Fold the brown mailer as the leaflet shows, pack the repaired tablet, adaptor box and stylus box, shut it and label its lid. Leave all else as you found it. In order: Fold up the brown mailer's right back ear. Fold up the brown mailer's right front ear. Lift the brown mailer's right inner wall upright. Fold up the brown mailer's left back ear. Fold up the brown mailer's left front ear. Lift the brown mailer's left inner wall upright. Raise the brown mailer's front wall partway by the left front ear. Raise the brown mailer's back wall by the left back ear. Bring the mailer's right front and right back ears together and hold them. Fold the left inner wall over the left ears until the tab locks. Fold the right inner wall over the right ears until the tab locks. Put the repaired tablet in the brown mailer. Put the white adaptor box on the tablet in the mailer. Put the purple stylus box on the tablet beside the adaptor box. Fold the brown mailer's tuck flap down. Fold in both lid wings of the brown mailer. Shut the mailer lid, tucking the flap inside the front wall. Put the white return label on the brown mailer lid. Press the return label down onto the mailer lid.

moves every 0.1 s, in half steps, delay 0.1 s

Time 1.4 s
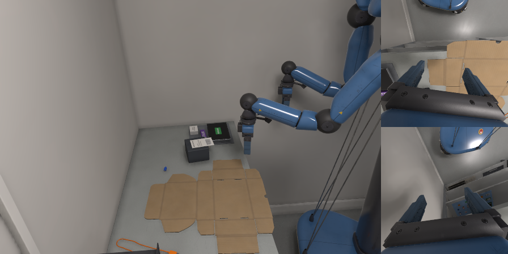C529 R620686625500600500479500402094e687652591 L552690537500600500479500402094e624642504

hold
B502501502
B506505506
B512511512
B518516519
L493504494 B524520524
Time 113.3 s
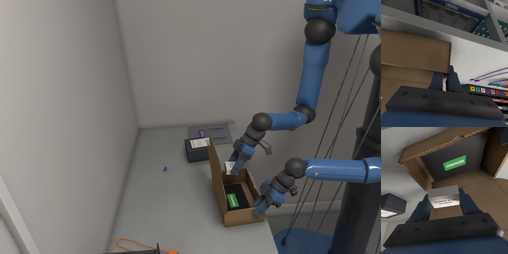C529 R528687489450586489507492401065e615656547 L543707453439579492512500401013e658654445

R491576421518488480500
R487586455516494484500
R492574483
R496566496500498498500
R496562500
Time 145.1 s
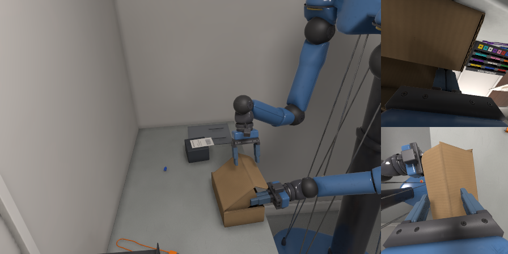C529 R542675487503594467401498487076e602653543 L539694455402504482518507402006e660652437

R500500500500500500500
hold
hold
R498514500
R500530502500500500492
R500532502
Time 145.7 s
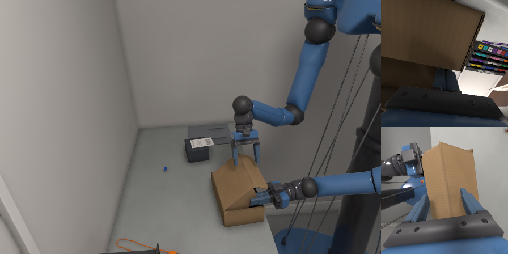C529 R542677487503594467401499487076e603654544 L539694455402504482518507402006e660652437

R498524500 L500500500500500500518
R498512500
L500500502
L508500503500498500500
L519500504
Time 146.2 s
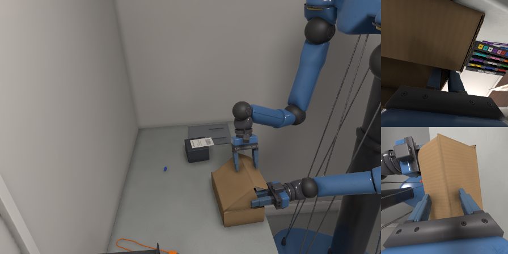C529 R541681487503594466401498487068e604654545 L539694456402504482518507402024e660652437

L531498507
L543496507
L549496506
R502502500500500500496 L552496500
R502508500497500512500 L546494479
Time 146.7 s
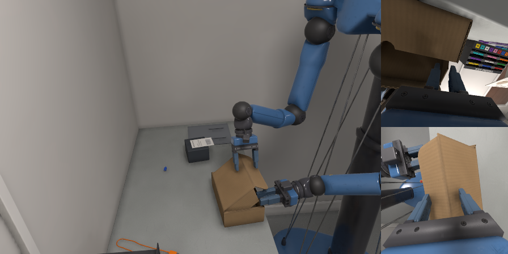C529 R541681487503594466401498487068e604654545 L549693457402504481519507402024e663650429

R504514502497500525492 L535488452500500500476
R504516502496500533500 L524486443495488489500
R504516500494500535496 L518490448487472475500
R502516500494498535500 L511496454490466465500
R498518500496498535496 L505500455495464460500
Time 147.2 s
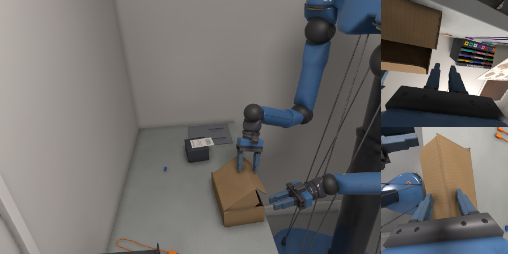C529 R542684487482591463404476487057e616656551 L558691446405512472529500404022e671645423

R496516500496500535500 L495500460503464459500
R496516500494500537495 L488500465510464461500
R496514500494500537500 L479500472516470460500
R496514500494500537500 L469500479521476457500
R498510500497500525500 L462500486527486457500
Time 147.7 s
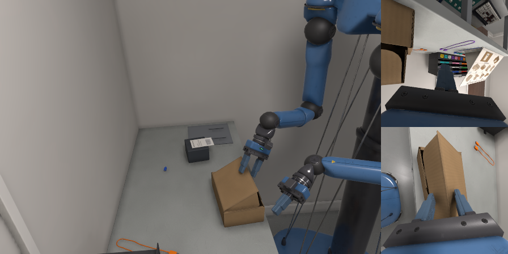C529 R542689487450576459420441489048e633657563 L555691435433550446557488418000e665650436

L457502491531496458500
L455504493534508462500
L455504495534518466500
L459502497535526472500
L461502496534534478500
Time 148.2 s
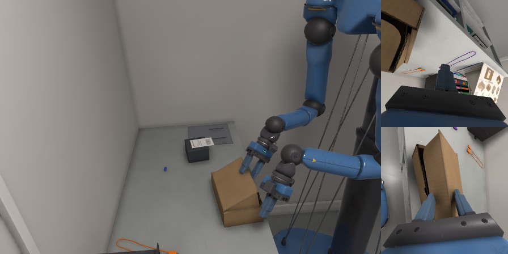C529 R542690487445572458424436489048e634656564 L545691432454582465551492414000e650656448

L463502496532540484500
L465502496531542488500
L467500496530540495500
L471500497528538499500
L482500498518528500500
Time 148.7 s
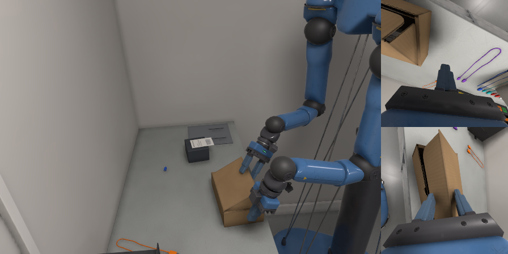C529 R542690487445572458424436489048e634656564 L535691431462592508517515403000e631657449

L492500499508514501500
hold
hold
R498508500497502512497 L498500500500500500500
R496514500496502521500 L498500500
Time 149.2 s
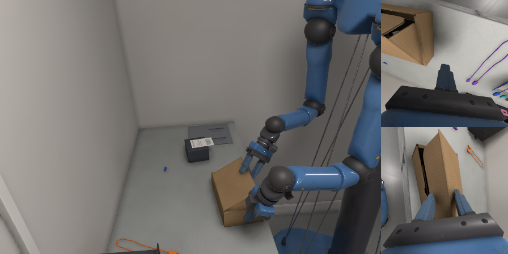C529 R542690487445572458424436489048e634656564 L532691431464591521504524403000e626657446

R500518500498500520500
R502516500498500518508
R502514500
R504512500500500502508
R506508501502500486500
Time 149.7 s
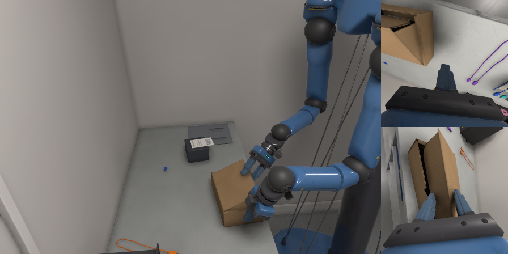C529 R542693487434561457435424491046e637655569 L532691431464591521504524403000e626657446

R506504501503500471507
R510506501504500463500
R516512502506500461504
R516512502506500463500
R514516502506500463500
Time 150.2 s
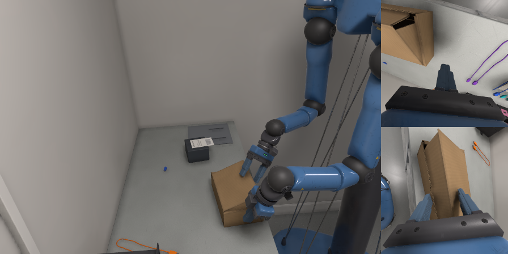C529 R545695488453579460417445489064e632657563 L532691431464591521504524403000e626657446

R512518501504498467500
R510520501503500471500
R508520501503500475500
R504518502504500479500
R504518500502500484503
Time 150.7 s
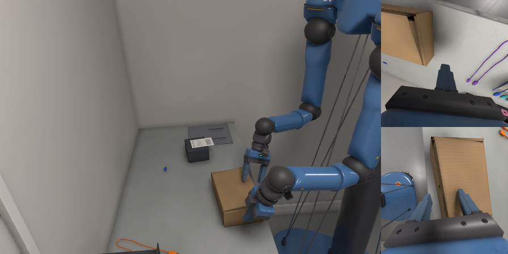C529 R547700488476590463406470487064e625657557 L532691431464591521504524403000e626657446

R502514500501500490500
R500510500
R500508500
hold
hold
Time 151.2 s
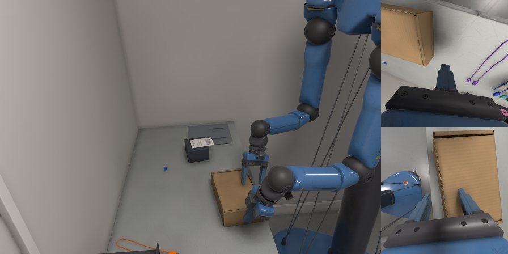C529 R548703488482591463404475487067e624657556 L532691431464591521504524403000e626657446

hold
hold
hold
R498480498 L488496534
R494456505500502498460 L473494565500502500500
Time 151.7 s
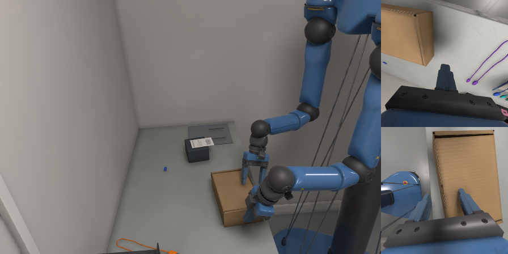C529 R548701488482591463404476487067e623657555 L531691434464591521504524403000e626657447

R477446545496514502460 L469492578
R460454587495526509460 L471492578
R456460608493524511500 L471492578
R458466611493512511500 L471492578
R462480611490490515470 L471492578
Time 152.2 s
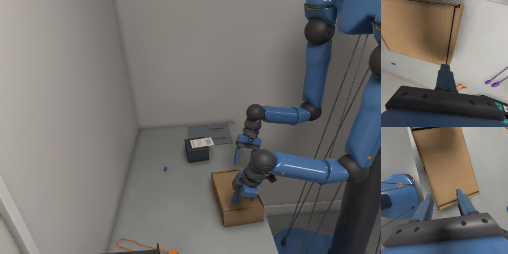C529 R538689510470588462405469503042e629657558 L523689455464591521503524403000e621656448

R466490611486470522500 L474494571
R471496612483462528500 L483496542
R472498610482464536500 L493498513
R474498606483470542500
R475498601483474546500
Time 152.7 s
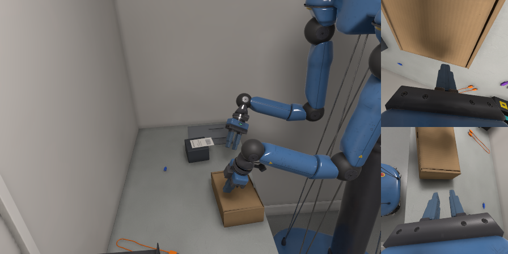C529 R530687540463569438420442483026e629657556 L519688465464591521503524403000e617656450

R477500595486480550500
R476504591486486554500
R476510587484490554500
R477518583484492552500
R478526575483498548500
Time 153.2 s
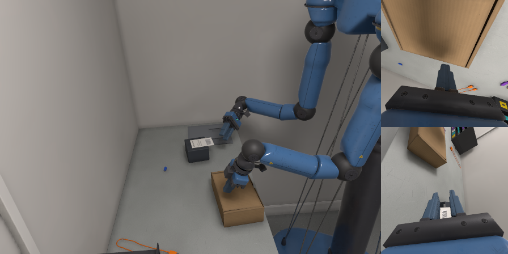C529 R524689565445535424461409487026e618657562 L519688465464591522503524403000e617656450

R479532565482504540500
R487526544487504528500
R495514523494504515500
hold
R500500500
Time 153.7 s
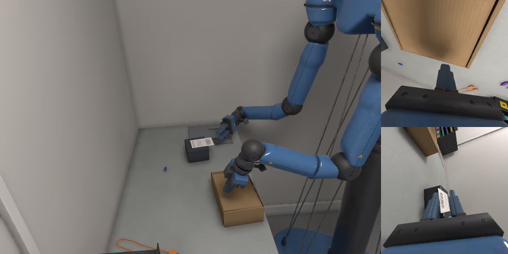C529 R521695576438513423483401498026e610655571 L519688465464591521503524403000e617656450

hold
hold
R488520497499498510500
R473536497496498521496
R466530498497498523500
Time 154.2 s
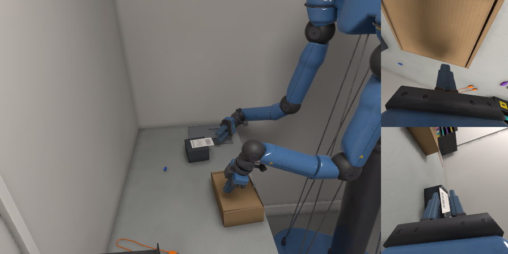C529 R519697576438509422488401498026e608654572 L519688465464591522503524403000e617656450

R463518496498500518500
R471508495499500510500
R481502494500500504497
R492500497500500500500
hold
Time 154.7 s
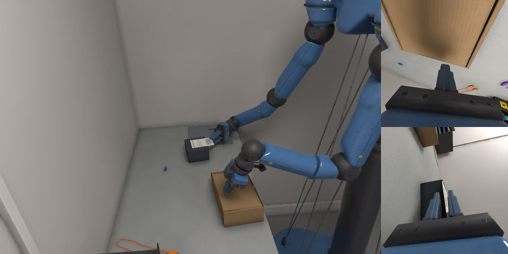C529 R511701575437500422500400500020e594648582 L519688465464591521503524403000e617656450

hold
R500500500500500500496
R500500500
R500498500500500500496
hold
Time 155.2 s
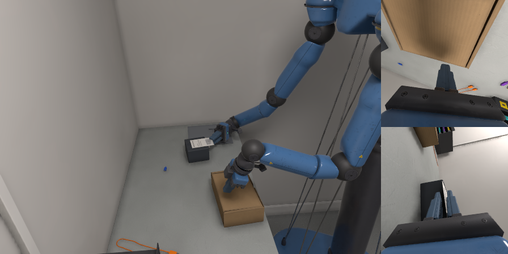C529 R511701575437500422500400500012e594648582 L519688465464591521503524403000e617656450

R502500500500500500497
hold
R500500500500500500497
hold
hold
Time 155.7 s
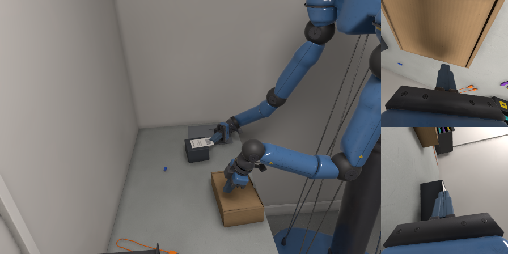C529 R511701575438500422500400500001e594648582 L519688465464591521503524403000e617656450

hold
R500490500
R500478500
R502462500
R507452493
R515464458500500498500
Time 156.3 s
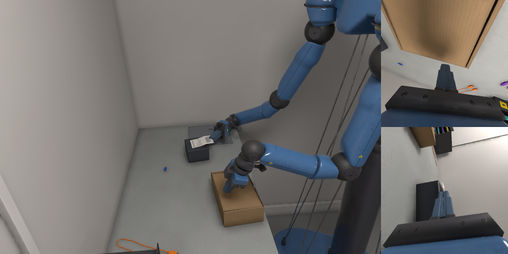C529 R511695575438501422500400500000e601652576 L519688465464591521503524403000e617656450

R523482419500500496500
R527490400500502496500
R527490398500502496500
R529492400
R529494402500500498500
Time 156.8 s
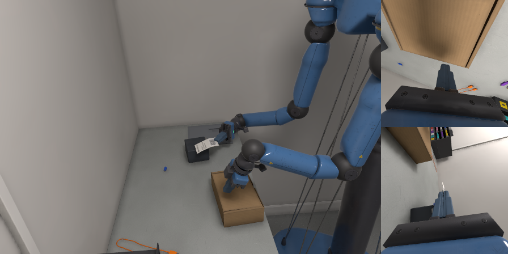C529 R517690554437503423496400499000e617657562 L519688465464591521503524403000e617656450

R531494402502502496500
R533496402502502496500
R535498403500500496500
R537500405500500496500
R539502405500500496500
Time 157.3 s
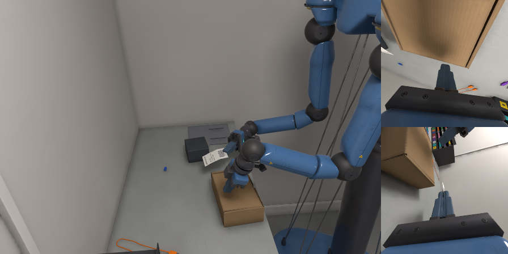C529 R526689527436506423492400498000e635657554 L519688465464591521503524403000e617656450

R539504405500500496500
R540506407502502496500
R542506407502502496500 L501500506
R543506404500500496500 L497506529
R540510411500500496500 L494512553
